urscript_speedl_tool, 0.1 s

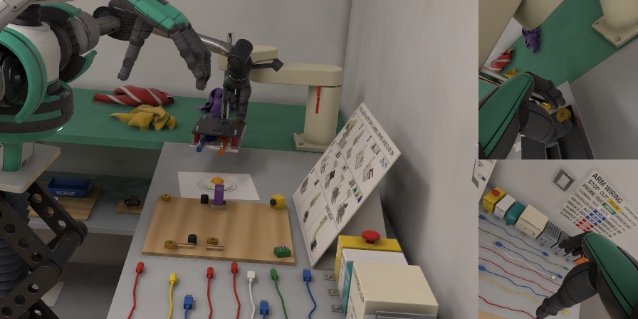R -95 257 1175, 0 100 0, 100 0 -7, 96, tips 15 -12 123, 21 106 124, 4 106 125, -13 107 122, -28 104 102. L 49 576 2198, 1 100 0, 0 0 -100, 25, tips 18 -26 124, 23 -66 125, 7 -68 125, -10 -40 61, -21 -40 55. Base. Camera 713, 2 31 95, 100 -8 0

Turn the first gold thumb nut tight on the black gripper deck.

speedl(in_tool([0.000, 0.000, 0.000, 0.00, 0.00, 0.00]), a=5) # right
rq_move(0) # right
set_thumb([0.000, 0.000, 0.000]) # right
set_index([0.000, 0.000, 0.000]) # right
set_middle([0.000, 0.000, 0.000]) # right
set_ring([0.000, 0.000, 0.000]) # right
set_little([0.000, 0.000, 0.000]) # right
speedl(in_tool([0.000, 0.000, 0.000, -0.02, -0.02, -1.73]), a=5) # left
rq_move(167) # left
set_thumb([0.000, 0.000, 0.000]) # left
set_index([0.000, 0.000, 0.000]) # left
set_middle([0.000, 0.000, 0.000]) # left
set_ring([0.000, -0.005, 0.011]) # left
set_little([0.000, 0.000, 0.000]) # left
set_base([0.000, 0.000, 0.00])
